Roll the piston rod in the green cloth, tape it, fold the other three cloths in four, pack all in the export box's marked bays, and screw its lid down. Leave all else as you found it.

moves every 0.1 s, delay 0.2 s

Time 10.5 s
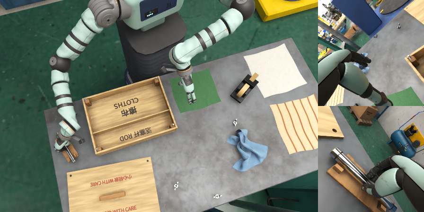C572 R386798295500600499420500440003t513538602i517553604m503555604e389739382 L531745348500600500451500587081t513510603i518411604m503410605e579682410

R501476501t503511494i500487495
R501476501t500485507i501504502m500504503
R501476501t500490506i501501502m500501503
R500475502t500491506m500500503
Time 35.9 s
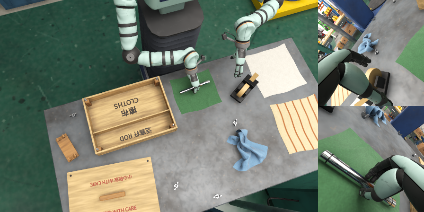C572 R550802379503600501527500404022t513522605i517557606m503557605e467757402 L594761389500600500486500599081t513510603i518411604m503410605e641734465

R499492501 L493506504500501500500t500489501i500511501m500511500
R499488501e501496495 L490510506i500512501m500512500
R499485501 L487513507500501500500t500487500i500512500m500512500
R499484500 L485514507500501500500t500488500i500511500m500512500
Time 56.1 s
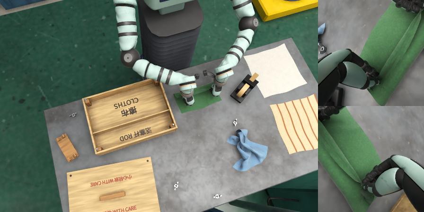C572 R538800361477589539545545423005t512531604i519549605m503549606e468741390 L574800374495589545490455589010t513472605i518450606m503449605e611746440

R500499498498500499500t500495500i499504499m500505499 L500499498498500499500t500503500
R501499498 L501499498498500499500m500499500
R501499498499500499500t500501500i500499500m500500501 L501499498498500500500
R501499497498500499500 L501499498498500500500
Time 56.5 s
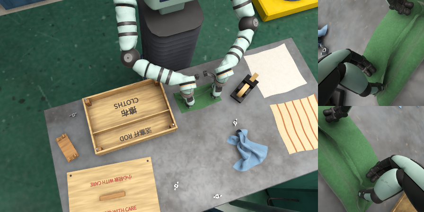C572 R538800359479591537546542422027t513519604i518559605m503559605e468741390 L575800373496591542490458590026t513480605i518442605m503441605e611746440

R501498497497500499500 L501498497497500500500
R501498496497500498500 L501498495497500500500
R501498493496500497500 L503498493496500499500
R502497491495500497500 L503497491494500499500
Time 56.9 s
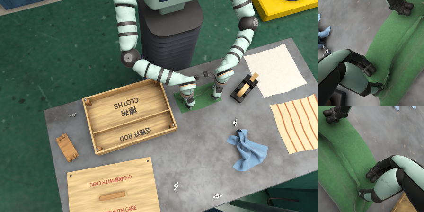C572 R539800357480592533547539420026t513520604i518559605m503559605e468741390 L576800371496592539490461591026t513480605i518441605m503441605e611746440

R503495490495500497500 L503495491493500499500
R503492492495500497500 L503492492493500500500
R502490495494500497500 L502489494494500500500
R501488496495500497500 L501487496495500499500
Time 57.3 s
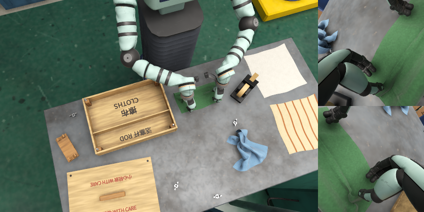C572 R541799353485595527548531418026t513520604i518559605m503559606e468741390 L577799366497595530490470595026t513480605i518441605m503441605e612746441

R501486497496500498500 L501486497495500499500
R500486498496500498500 L501486498495500500500
R500486498496500497500 L501487498495500500500
R501487498496500498500 L501488498495500500500
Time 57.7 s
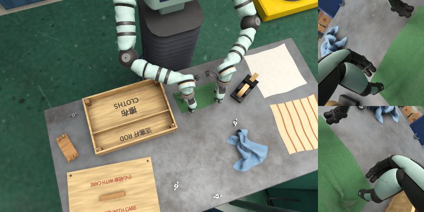C572 R541794351488597520549523416026t513520604i518559605m503559605e465740389 L578793364498597523489477597026t513480605i518441605m503441605e614745441

R501490499497500499500 L500490498
R500493499498500499500 L500493499498500499500
hold
L500498501
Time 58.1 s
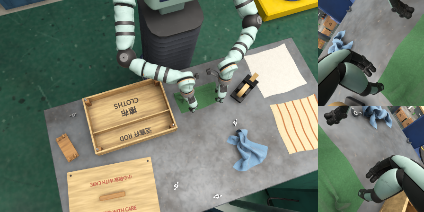C572 R542790349491598516550518415026t513520604i518559605m503559606e464739388 L578790362498598518489482598026t513480605i518441605m503441605e615744442

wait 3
Rt512504500i500510501m500504501
Rt533521494i502528498m500521503
Rt543538481i503549487m500548496
Rt533551467i504548480m500561483
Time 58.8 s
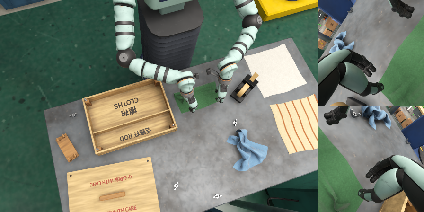C572 R542790349491598515550518415028t518521605i518563606m503561606e464739388 L578790362499598517489483598026t513480605i518441605m503441605e615744442

Rt504553461i503533481m501545482
Rt490537471i502516488
Rt490518485i501507494m500509492
Rt494506495i501505495m500507494
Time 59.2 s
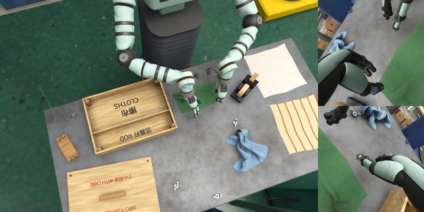C572 R542790349491598515550518415025t554581567i522616587m504622592e464739388 L578790362499598517489483598026t513480605i518441605m503441605e615744442

Rt497503498i500502497m500505495
Lt512494500i501490501m500496502
Rt498501500i500501499 Lt533479493i502468497m500481503
Rt499500501 Lt543462480i504449485m500454498
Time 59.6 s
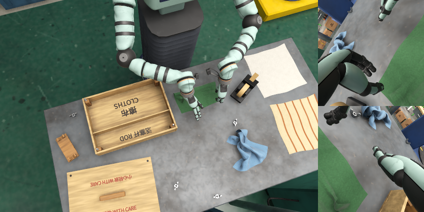C572 R542790349491598515550518415024t548587561i523620583m504628587e464739388 L578790362499598517489483598026t513480605i518441605m503441605e615744442

Lt532450467i504453480m500441485
Ri500500499 Lt504448461i503469481m501451479
Ri500499500 Lt492465472i501485488m501475485
Lt488481485i500492493m501491493
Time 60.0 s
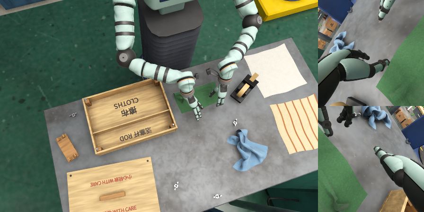C572 R542790349491598515550518415024t547588562i523621581m504629586e464739388 L578790362499598517489483598037t559440583i522391592m503391602e615744442

Ri500499500 Lt494494496i500496496m500494494
Ri500499500 Lt497497499 B499500500
Ri500503497 Lt498499500i500498498 B490500500
Lt498500501i500499498 B475500500
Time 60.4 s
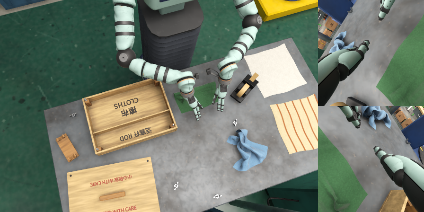C572 R542790349491598515550518415023t547588562i522618585m504629586e464739388 L578790362499598517489483598024t548414563i522380582m504373588e615744442

Lt499500500 B461500500
Ri500500499 Li500499499 B454500500
Ri500500499 Li501500500 B455500500
B465500500
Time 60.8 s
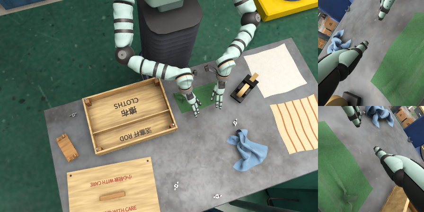C572 R538790360491598516550518415024t547588562i522620582m504629586e458739403 L575790373498598518489482598025t546413563i522380581m504371585e611744456

Ri500499500 Li500501501 B481500500
Ri500503496
R503504491501500500500
hold
